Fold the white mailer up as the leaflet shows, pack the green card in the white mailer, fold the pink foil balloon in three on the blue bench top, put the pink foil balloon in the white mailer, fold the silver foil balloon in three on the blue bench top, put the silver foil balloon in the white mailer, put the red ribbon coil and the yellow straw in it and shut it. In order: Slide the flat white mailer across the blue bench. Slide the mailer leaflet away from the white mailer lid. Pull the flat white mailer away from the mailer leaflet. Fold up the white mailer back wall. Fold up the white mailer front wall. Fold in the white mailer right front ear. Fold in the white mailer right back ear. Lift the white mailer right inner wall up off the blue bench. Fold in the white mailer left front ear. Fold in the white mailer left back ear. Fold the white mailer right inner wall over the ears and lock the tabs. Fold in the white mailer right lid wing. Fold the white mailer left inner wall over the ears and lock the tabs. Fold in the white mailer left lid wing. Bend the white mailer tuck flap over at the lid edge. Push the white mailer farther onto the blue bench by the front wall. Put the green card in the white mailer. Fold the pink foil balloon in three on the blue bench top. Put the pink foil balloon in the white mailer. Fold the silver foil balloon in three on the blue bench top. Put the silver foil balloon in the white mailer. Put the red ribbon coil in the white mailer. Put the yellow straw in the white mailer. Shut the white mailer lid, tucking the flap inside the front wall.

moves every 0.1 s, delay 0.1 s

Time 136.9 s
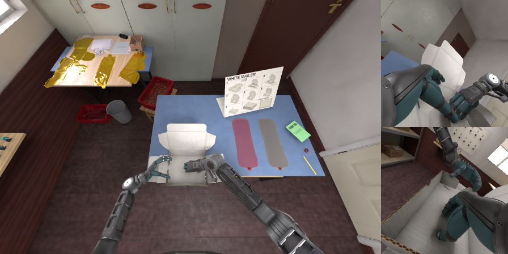C564 R511712278501600500400501499042t515519624i522577624m504575624r487579622e592646215 L475694277598519501495529404084t517501626i521404626m504400625r490403621e428645181 E500564

L505510499501500500500t499475497i500515500m500508500r497502500e499502506
L505511499t500485496i500509499m500507499e496501506
L503511500499500501500t500497497i500503499m500508499e496501507
L501510500499500501500t499510500i500496500m500503500e498501505
Lt497519502i500491500m499500500e498501503
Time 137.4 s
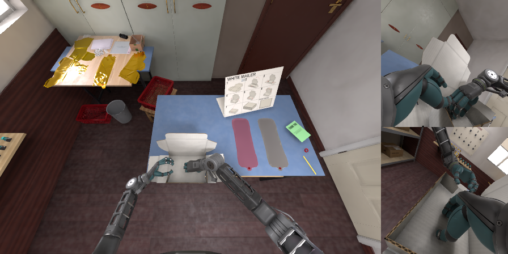C564 R511712278501600500400501499042t515519624i522577624m504575624r487579622e592646215 L478697277598519500494533406033t518466623i520424626m505412625r492409621e428645184 E500564

Lt497521502i500490500m499497501
L497505500t496519501i500492499m499497500
Lt496517500i500494499m499497500
Lt495515500i500495500m499497500
Lt495513500
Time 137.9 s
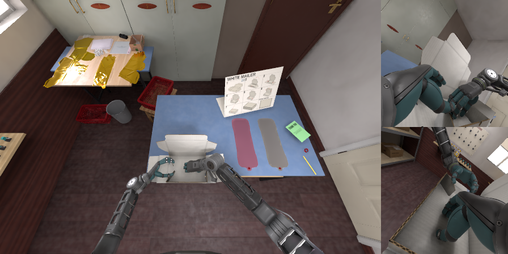C564 R511712278501600500400501499042t515520624i522577624m504575624r487579622e592646215 L479697277598519500493534406057t521483625i520412626m505410625r493409621e428646185 E500564

Lt494512499
Li500499500
Lt493510499m499499500
R507515496 Lt493511500
R507507496
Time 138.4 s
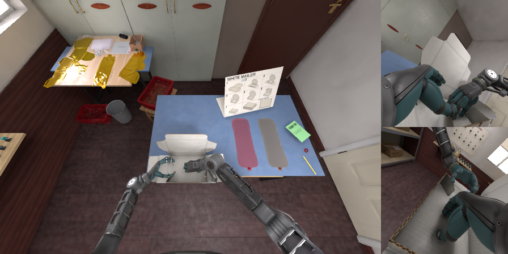C564 R511712277501600500400501499042t515520624i522577624m504575624r487579622e592646215 L479697277598519500493533406065t522488625i521408626m505408625r493409621e427646185 E500564

R507497497
R508490504t500498500m500501500 Lt493509499
R507484514501501498500m500501500
R508483519
R510486516500501499500
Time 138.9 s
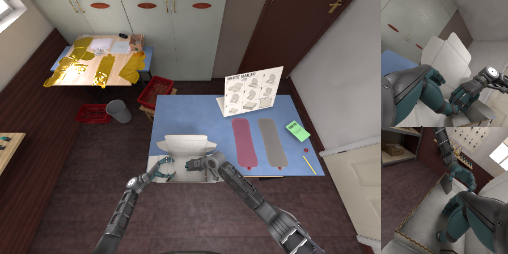C564 R514708280505600500400505500047t515516624i521578625m504578625r487579622e594645217 L479697277598519500494533406067t523490626i521408626m505407625r492409621e427645185 E500564

R512490509
R512490503t500497500i500503500m500503500r500503500
R508476496500500501500e510497494
R504461490500500502500
R510461486500501503500
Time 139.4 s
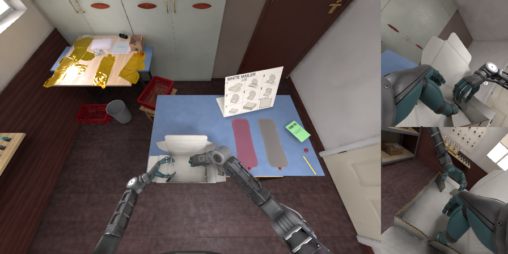C564 R520699284505600500400505501051t515514624i521580625m504581625r487581622e598643218 L479697277598519500494533406068t523490626i521408626m505407625r492409621e427645185 E500564

R522469485500501505500
R536479484500502507500
R545486484500502508500
R549490483500502509500e538475465
R549491484500503509500e534472463
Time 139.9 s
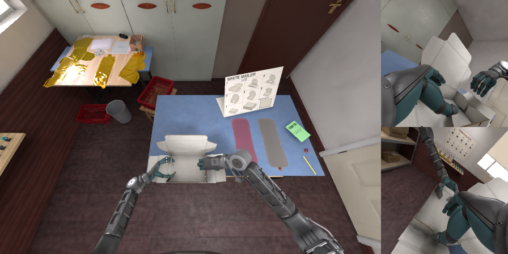C564 R534684276495600501400495503053t515513624i521581625m504581625r487582622e614636207 L479697277598519500493533406068t523490626i521408626m505407625r492409621e427645185 E500564

R547493483500503510500e529470464
R545496484501503510500e523471465
R539504485501504512500e511480465
R533511486502506514500
R528516487502508515500
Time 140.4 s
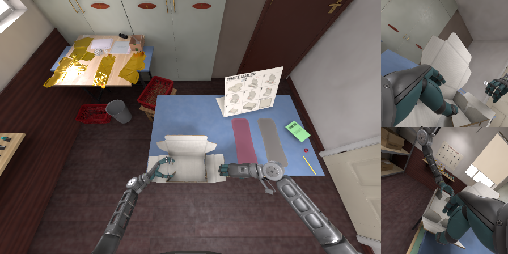C564 R558680268476597503403475509053t515513624i521581625m504581625r487582622e627622188 L479697277598519500493533406068t523491626i521408626m505407625r492409621e427645185 E500564

R526518487503508515500
R524519487503508516500
R522521487503508516500
R515526489503507515500
R505533491504505515500
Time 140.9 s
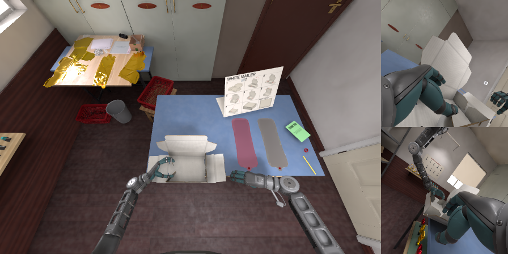C564 R571689262450585514417448520053t515513624i521581625m504581625r487582622e619624173 L479697277598519500493533406068t523491626i521408626m505407625r492409621e427645185 E500564

R493541494504504515500
R485543496504503514500
R487528498503502508500
R495511499
hold
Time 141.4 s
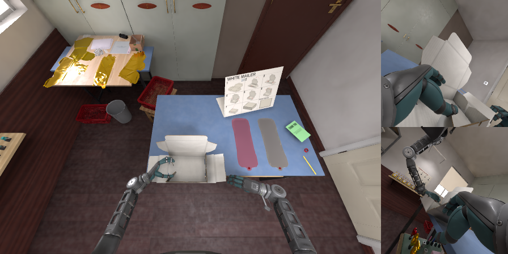C564 R568707259431569523435428522053t515513624i521581625m504581625r487582622e605636179 L479697277598519500493533406068t523491626i521408626m505407625r492409621e427645185 E500564

hold
hold
R499500500
hold
R500500501
hold
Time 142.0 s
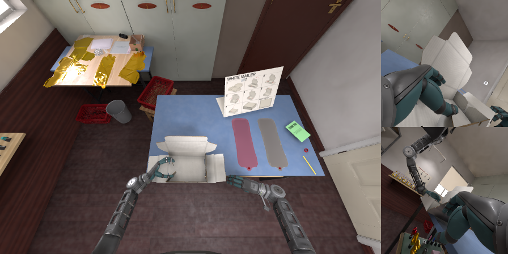C564 R568707259432570523434428522053t515513624i521581625m504581625r487582622e605636179 L479697277598519500493533406068t523491626i521408626m505407625r492409621e427645185 E500564

hold
R499500499
hold
R494506499
R486517499500502500500
R476513501499500499500
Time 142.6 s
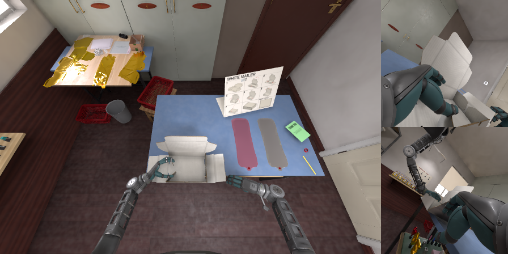C564 R567709259432570524434428522053t515513624i521581625m504581625r487582622e604637179 L479697277598519500493533406068t523491626i521408626m505407625r492409621e427645185 E500564

R468497506498496496500
R466482514499491494500e508498505
R466478520499486494500
R468476524499484495500
R469474524499485496500
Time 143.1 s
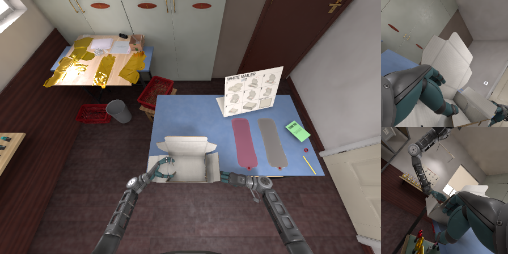C564 R551704265436575512426434513053t515513624i521581625m504581625r487582622e604638183 L479697277598519500493533406069t524491625i521408626m504407625r492409621e427645185 E500564

R469475519499488496500
R469480514499491495500
R469488508500494492500
R469497504500497488500 Li500499499
R473505500500500485500i501505500
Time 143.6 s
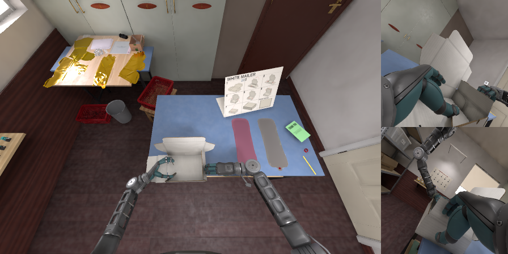C564 R535695273444583500417444500050t515513624i521576625m504580625r487582622e606640196 L478698277598519500494532406072t525494625i521408626m504407625r490406621e427645185 E500564

R481510498500501483500i501508500m499503501
R488514498500500482500t500504500i500501500m500499500r500497500
R492515499500500482500t501508500i500495500m500498500
R494513499500501486500t501513499i499490500m500497500
R498508499499501492500t501513498i500490499m500497500r500496500
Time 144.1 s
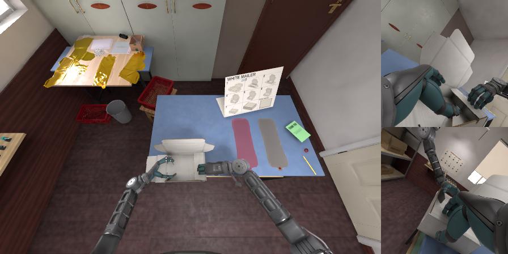C564 R528700273472596501404472500045t515518624i521577625m504579624r487579622e607640200 L478698277598519500493532405072t525494625i521407625m504407625r490406621e427645185 E500564

R501504499499500497500t499495501i500503501m500500501r500500499
R502503499t499491501i500505501
Ri500507501
Ri500504500
R498505499500500497500t500505500i500497500m500499500r500493500
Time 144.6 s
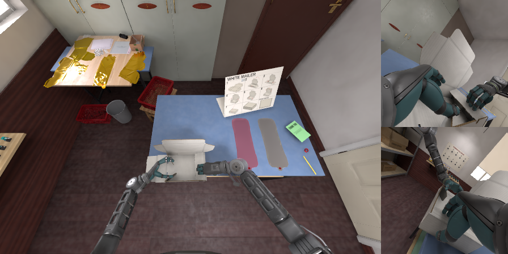C564 R528701273476597500403476500048t515516624i521579626m504579625r487579621e607640201 L478698277598519500494531405072t525494625i521407625m504407625r490406621e427645185 E500564

R493509500500499491500t501510499i500493499m500498500
R491513500500499487500i500493499
R494514501500500486500i500495499m500497500r501500500
R496514500499500488500t500505500r501500500
R498514499499500491500t500505499
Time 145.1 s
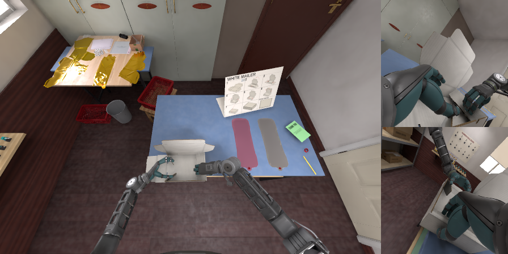C564 R525706274493600501400493499038t515522624i521574625m504577625r488573621e604642205 L478698277598519500494531405072t525494625i521407625m504407625r489406621e427645185 E500564

R499511498500500495500t500508499i500497500m500498500
R500506498500500498500t501509498i500496500m500497499
Rt501510498i500495500
Rt501511498i500495500m500497500
R499502498t501512498i500495499r500499500
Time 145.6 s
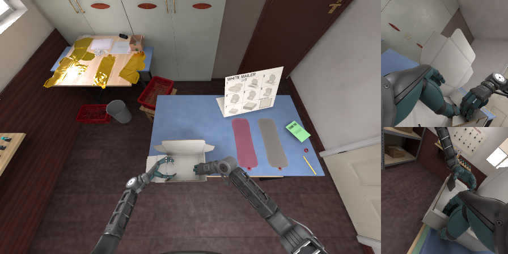C564 R526709274500600501400500499033t515524624i521571625m504573624r488573621e602643207 L478698277598519500493531405072t525494625i521407625m504407625r489406621e427645185 E500564

Rt501513497i500494499m500497500
Rt501515497i500493499m500497499
R499501498t501516496m500497499r500499500
Rt502517496i500493498m500497499
R498501498t502517495i499492498m500497499r500498500
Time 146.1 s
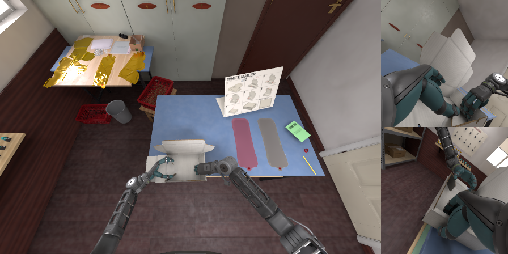C564 R526709274501600501400501499026t515527623i521568625m504570624r488572621e602643207 L478698277598519500493531405072t526494625i521407625m504407625r489406621e427645185 E500564

R498501498t502518495i499492498m500497500
Rt502519495
R497500498t502519494i500493498m500498500r500498500
R497500498t503520493i500492498m500497499
R497500498t503521493i500491498m500497499r500498500
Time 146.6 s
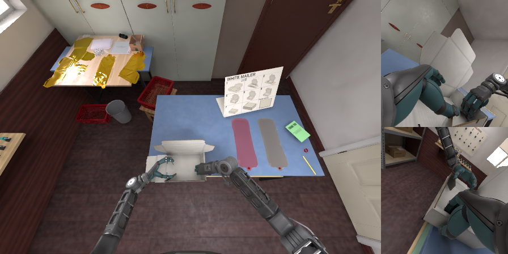C564 R527709274501600501400501499019t515531623i521564624m504566624r488569621e602643207 L478698277598519500493531405073t526495625i521407625m504407625r489406621e427645185 E500564

Rt503522493m500497500r500498500
R496500498t503522493i500492498m500497500r500498500
R498499499t502520493i500490497m500496500r500498500
Rt502521492i500488496m500496499r500497500
Rt502522491i499487496m500495498
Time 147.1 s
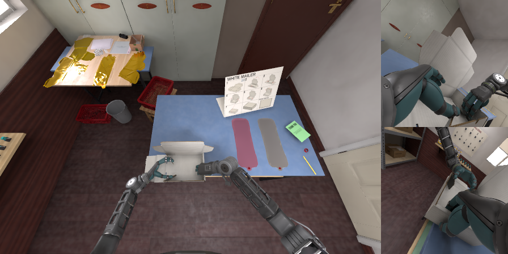C564 R527709274501600500400501499009t516538622i521561624m504562624r488566621e602642207 L478698277598519500494531405073t526495625i521407625m504407625r489405621e427645185 E500564

Rt502523490i499487496m500495498r500497499
Rt503523490i499488496m500496499r500497499
Rt503524489i500487495m500496499
Rm500495499
hold
Rt502519492i499490496m500497499 L496500499t492504500
Rt501515495i499493498m500499500r500500501 L489492500500499500500t492506500i500498501m500498500r499499500
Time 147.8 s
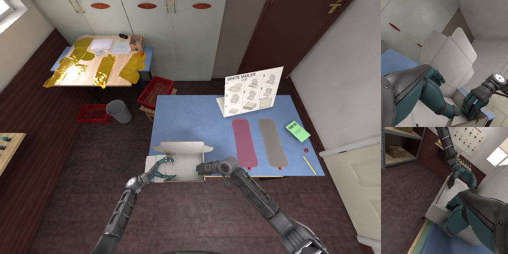C564 R528709274501600500400501499004t516539622i522558624m504559623r488562620e603642207 L478698277598519500494531405073t526495625i521407625m504407625r489405621e427645185 E500564

Rt501511496i499494498r499501501 L482481501t491505499i500499500m500499500r499500500
Rt500508497i499494498 L479470503500499500500t494504499r500499500
Rt500506498i499494498m501498499 L482470504499500504500t497498499i500504500m500505500r500506500
Rt500505498i500495498 L488478504497501509500t499496500i500505500
L493485504495501513500t499495500i500506500m500505500r500506500
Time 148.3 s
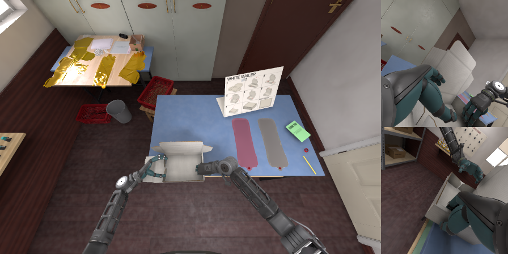C564 R527709274500600500400500499006t515539623i521559625m504561624r487563621e602642207 L469686279597524500493529405076t516499624i521408625m504408625r488408621e420642179 E500564

Rt500506498i500495499m500498499 L496490504493501516500t499495500i500505500m500505500r500506500e464483497
L497492504493502517500t500495500i500505500m500505500r500505500e459480504
Rt500505499i499496499 L498493504493503517500t500495500i500505500m500505500r500505500
L500493505495503517500t500495500i500505500m500505500r500505500
L502494505497504516500t500496500i501505500m500505500r500505500
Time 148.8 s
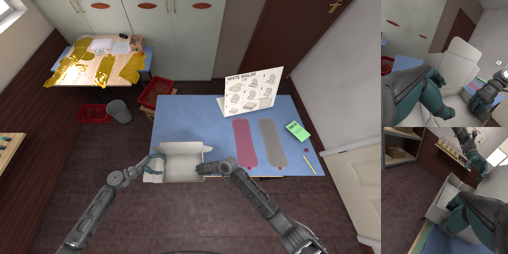C564 R527709273500600500400500499006t515539623i521559625m504560624r487563621e602642207 L467683280586551492483513402061t515492624i520416625m504416625r488416621e401632180 E500564

Ri500496499 L504495504498505515500t500496500i501505500m500505500r500505500
L505495504499506515500t500496500i500505500m500505500r500505500
L507496504501508514500t500496500i500505500m500505500r500505500
L510497503503509513500t500496500i500505500m500505500r500505500
L513498503504511512500t500496500i500505500m500505500r500505500
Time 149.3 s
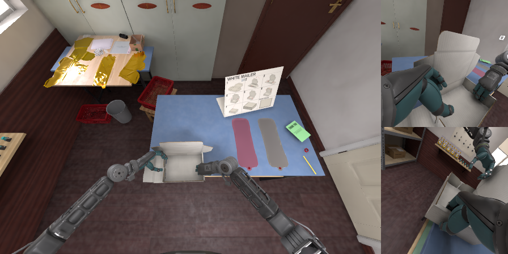C564 R527709273500600500400500499006t515539623i521559625m504560624r487563621e602642207 L469681282567572482469505405047t515486624i521424625m504423626r488424621e386623192 E500564

L514499503505512512500t500496500i500505500m500505500r500505500
R500501500 L515500504506513511500t500496500i500505500m500505500r500504500
L516500503507514510500t500495500i500505500m500505500r500504500
L516500503507514510500t500495500i500505500m500505500r500504500
L516500502507514511500t500495500i500505500m500506500r500504500
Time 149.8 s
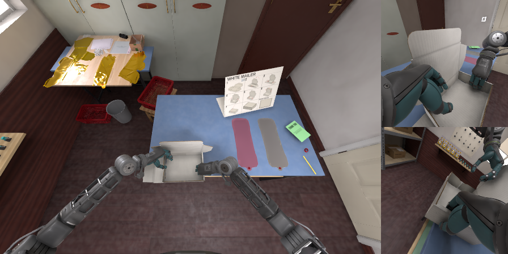C564 R527709273500600500400500499006t515539623i521559625m504560624r487563621e602643207 L476681283545586478446506416034t515480624i521431625m504431626r488431621e387626202 E500564

L517500502507514511500t500495500i500505500m500506500r500504500
L517500502506514511500t500495500i500505500m500506500r500504500
Rm500497499 L517500502506514510500t500495500i500505500m500506500r500504500
L518501502507515509500t500495500i500505500m500506500r500504500
L521502502508515507500t500495500i500505500m500506500r500504500
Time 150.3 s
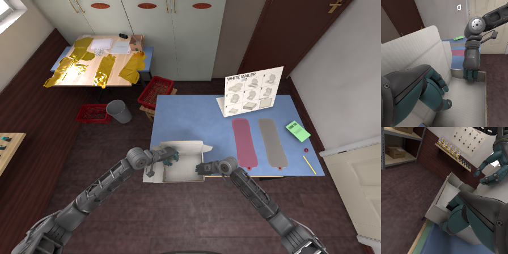C564 R527709273500600500400500499006t515539623i521559625m504560624r487563621e602643207 L484681285522596480425503434018t515473625i521439625m504440626r488437621e392630213 E500564

L526504501508514504500t500495500i500505500m500506500r500504500
L531506500509514500500t500495500i500506500m500506500r500504500
L535507500509515496500t500495500i500506500m500505500r500504500
L537508501509516494500t500495500i500505500r500504500
L537508501509515494500t500495500r500504500
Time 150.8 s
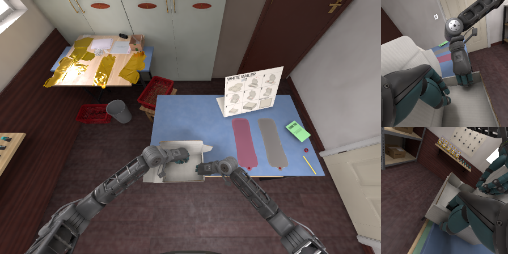C564 R527709273500600500400500499006t515539623i521559625m504560624r487563621e602643207 L500684286516598492410511458003t515465625i521447626m504449626r488443621e401635222 E500564

L537509500509515494500t500495500r500504500
L538509500510515493500t500495500r500504500
L535510500508513494500t500498499i500502499m500500499
L529514500506510496500t500494498i500504499m500502499
L520516501504506498500t501490496i499506497m500503498
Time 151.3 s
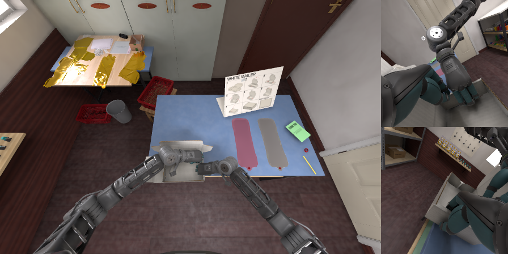C564 R527709273500600500400500499006t515539623i521559625m504560624r487563621e602643207 L520689287525597502404525485000t515460625i521449626m504450625r488449621e413639229 E500564

L512515500t500493498i499504498m500501499
L505514499t500497499i499503499
L501512499i500503499
L500508500
Li500505498m500501501r500504500
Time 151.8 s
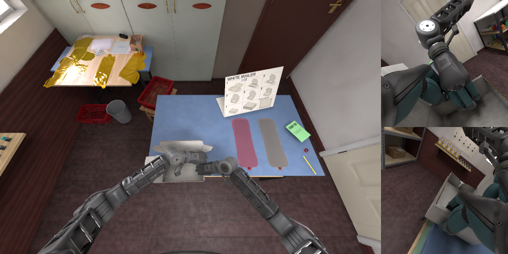C564 R527709273500600500400500499006t515539623i521559625m504560624r487563621e602643207 L525696287527596504404527489000t515459624i521449626m504452623r488449621e419641231 E500564

L498506499t501495498i499506498m500501502
L498506499t501493498
hold
L498507499i500506498
L498509499
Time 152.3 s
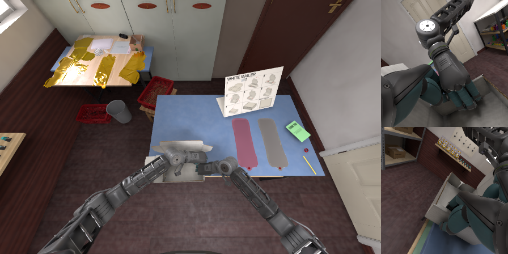C564 R527709273500600500400500499006t515539623i521559625m504560624r487563621e602643207 L525696287527596504405528489000t515460624i521450625m504455623r488453621e419641231 E500564

L498510499
hold
hold
hold
hold
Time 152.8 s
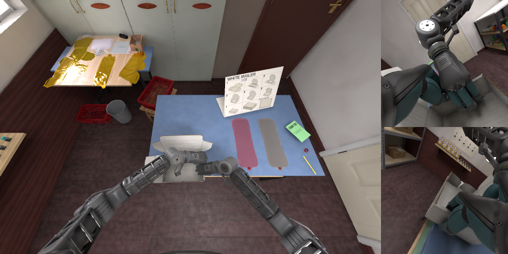C564 R527709273500600500400500499006t515539623i521559625m504560624r487563621e602643207 L525696287528596504405528489000t515460624i522451625m505456623r488453621e419641231 E500564

hold
R501500499
hold
hold
Rt501503499i500497499m500498499 L496498498
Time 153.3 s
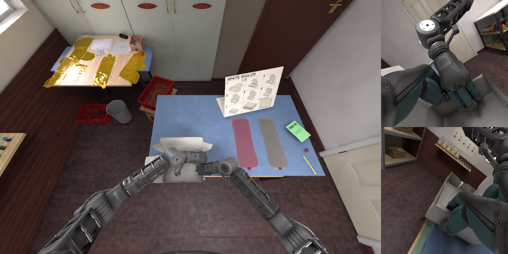C564 R527709273500600500400500499006t515539623i521559625m504560624r487563621e602642207 L525696287528596504405528489000t515460624i522451625m505456623r488453621e419641231 E500564

R500500500t500501500i500499500m500499500 L491490498499500502500t500500499i500497500m499490503r499492501
R499500501t500499500i500501500m500501500r500501500 L477489500499501505500t500514501i501483502m499476504r499480502
R498500501500499500500t500497500i500503500m500503500r500503500 L462493503499503509500t500523501i500472501m499469503r498469502
R498500501r500499500 L453498504499503511500t500523500i499478500m500479500r500479500
R498498501t500500499i500500499m500500499r500497500 L452499503499503512500i499485498m501489497r501490498
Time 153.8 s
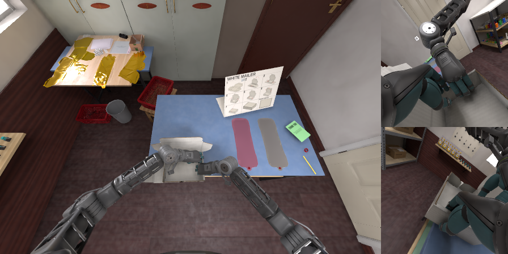C564 R526709274500600500400500498010t515536624i521561625m504562624r487565621e602643207 L512693287518598502402518492030t515475625i522431627m503428628r486429624e412638231 E500564

R499490500t500495500i500504500m500503500r500501500 L453500501499503512500m501496498r501495498
R500478500t500493501m500502501r500503500 L453500502499503511500t500502500
R501464500t500493501m500503501r500504500 L456502503499503510500
R501458500t500495501 L462506502500503509500
R501471500i500501500 L477516501500502506500
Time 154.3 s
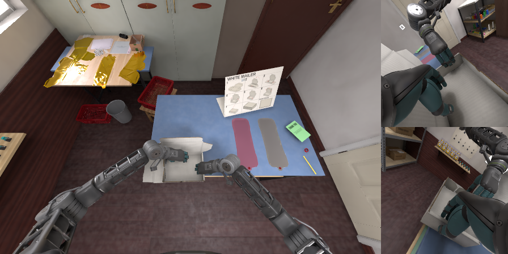C564 R526698274500600500400500498021t515529624i521566625m504565625r487566621e605641208 L487694288498600500400498497048t515485624i521422625m504422625r487421622e399630232 E500564

R500490500 L492526501
L501531500
Rm500501501 L502532499
L500529500
L500524500
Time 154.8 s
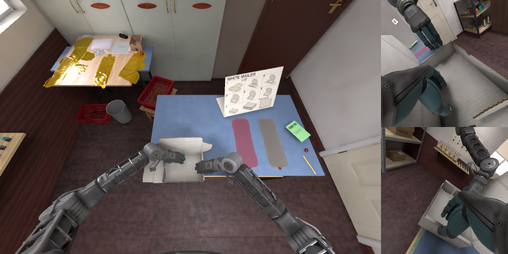C564 R526693274500600500400500498024t515528624i521566625m504566625r487566621e606641208 L483708288495600500400495498048t515485624i521422625m504422625r487421622e400631231 E500564

L500520500
L499519500
L497519499i499496502m499496501
Li498494503m499494502
Li498493503m499493502
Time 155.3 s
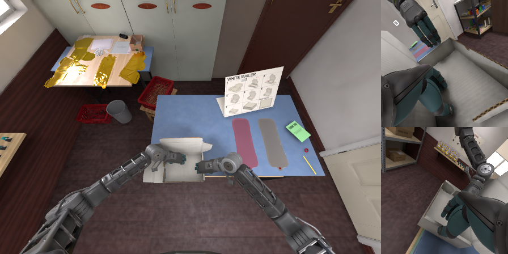C564 R526693274500600500400500498024t515528624i521566625m504567626r487566621e606641208 L485712289498600500400498499044t515486624i522427623m504426624r487421622e403633231 E500564

L494519498500499504500i498491503m499492503
L494519498t500498500i497489503m499492503
Lt500498500i497488503m499491503
Lt500498500i497487503
Li496486502m500490502
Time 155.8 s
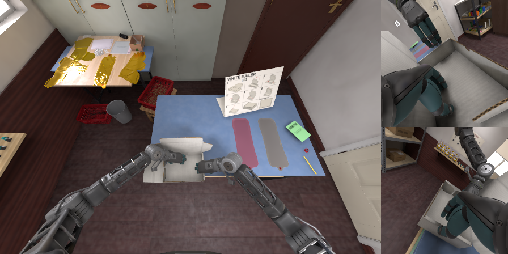C564 R526693274500600500400500498024t515528624i521566625m504567626r487566621e606641208 L485711289499600499400499498044t515485624i522427625m504425625r487421622e403633231 E500564

R503499500 Li496485501m500490502
Lt500501500i496484501
R503499500 Li496484501m500491502
Li495483501
Li495483501
Li495482501
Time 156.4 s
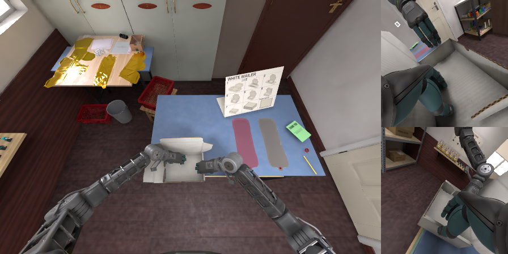C564 R526693274500600500400500498024t515528624i521566625m504567626r487566621e607641208 L484711289499600499400499499047t515485624i522425625m504421625r487421622e403633231 E500564

R506493500499501500500t500492500i500508500m500508500r500509500 L498519499
R512483502498505502500 L498517499i495481501
R515481504496509504500t500493500 Li495481500m501493502
R514488506494513505500 Lm501494502
R511495508493516506500e498501488 Li494481499
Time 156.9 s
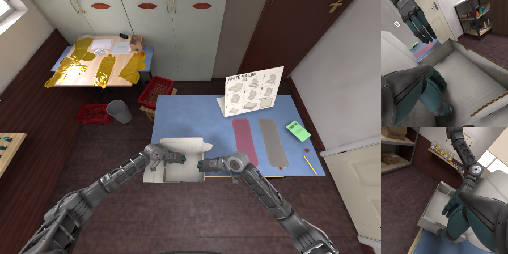C564 R530687275496600496400496508039t515520624i521574625m504574626r487575621e609639207 L484711289499600499400499499049t515485624i521423626m504420625r487421622e403633231 E500564

R511497508493517507500 Lm501495502
R510498507493516507500 Lm500496502
R510498506493516506500 L498517495i498490500
R510498507493516506500 Li499492500m500497502
R510498507493517507500 Lt500499500i500493500m500498502
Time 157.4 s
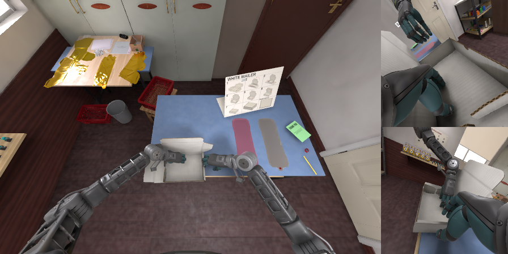C564 R534685279481597487409487538040t515520624i521574625m504575626r487575621e608639201 L484711289499600500400499498053t515485624i518415625m505419625r487421622e403633231 E500564

R510498506493517507500 Li500494500
R510498505493516506500 Li501495500m499499502
R510498506494516506500 Li500496501
R510499506494516506500 Li500497501
R509498506493517507500e490503487 Li500497501m498498502
